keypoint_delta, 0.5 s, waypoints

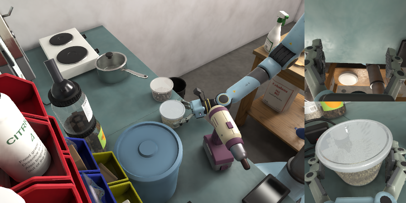R 38 746 631, -97 22 -7, -5 10 99, 104. L 363 621 13, 0 100 0, -54 0 84, 104. Camera 789, -5 72 69, 100 6 0

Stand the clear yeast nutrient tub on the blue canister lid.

R499500500498505546502495453 L500500500
